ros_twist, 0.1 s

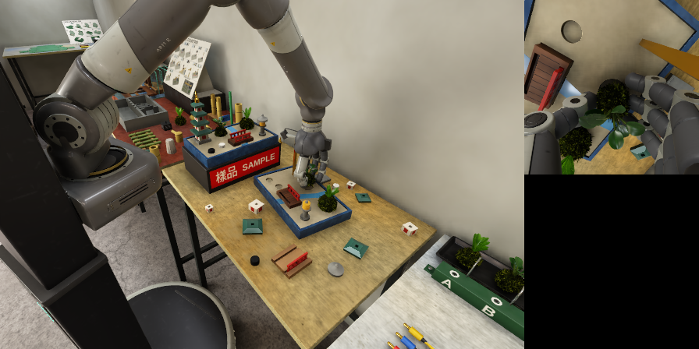R 529 -322 68, -1 -4 -100, 100 -4 0, 37, tips 0 -30 175, 30 25 178, 0 30 179, -30 26 178. Base. Camera -175 -585 581, 70 44 -56, 54 -84 0

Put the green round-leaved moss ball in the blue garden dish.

twist: {linear: {x: 0.000, y: 0.000, z: 0.000}, angular: {x: 0.00, y: 0.00, z: 0.00}}
gripper: {position: 0.023}
thumb: {thumb_x: 0.000, thumb_y: 0.000, thumb_z: 0.000}
index: {index_x: 0.000, index_y: 0.000, index_z: 0.000}
middle: {middle_x: 0.000, middle_y: 0.000, middle_z: 0.000}
ring: {ring_x: 0.000, ring_y: 0.000, ring_z: 0.000}
cmd_vel: {linear: {x: 0.000, y: 0.000}, angular: {z: 0.00}}
